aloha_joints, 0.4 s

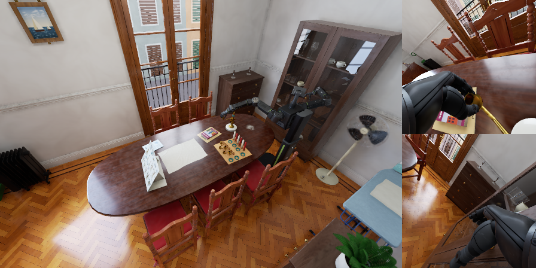R joints 58 134 -68 90 -42 61 133, 215 -645 343, 0 0 -100, 100 0 0, 81, tips 13 -10 103, 18 89 104, 3 90 105, -11 90 102, -24 88 86. L joints 103 1 118 71 -88 -39 -37, 597 528 189, 2 -6 -100, -74 -68 3, 18, tips 12 -23 104, 20 -53 106, 5 -54 105, -8 -36 47, -18 -35 43. Torso joints 705. Base. Camera -795 1778 1497, 63 -41 -66, -52 -85 3
[1.801, 0.026, 2.055, 1.241, -1.542, -0.678, -0.637, 0.22, 0.012, -0.023, 0.104, 0.020, -0.053, 0.106, 0.005, -0.054, 0.105, -0.008, -0.036, 0.047, -0.018, -0.035, 0.043, 1.020, 2.341, -1.179, 1.575, -0.742, 1.071, 2.323, 1.00, 0.013, -0.010, 0.103, 0.018, 0.089, 0.104, 0.003, 0.090, 0.105, -0.011, 0.090, 0.102, -0.024, 0.088, 0.086, 0.705, 0.000, 0.000, 0.000]

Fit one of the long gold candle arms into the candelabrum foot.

[1.799, 0.008, 2.071, 1.277, -1.488, -0.634, -0.695, 0.03, 0.015, -0.046, 0.096, 0.018, -0.039, 0.101, 0.005, -0.045, 0.101, -0.008, -0.035, 0.047, -0.018, -0.036, 0.043, 1.020, 2.341, -1.179, 1.575, -0.742, 1.071, 2.323, 1.00, 0.013, -0.010, 0.103, 0.018, 0.089, 0.104, 0.003, 0.090, 0.105, -0.011, 0.090, 0.102, -0.024, 0.088, 0.086, 0.705, 0.000, 0.000, 0.000]
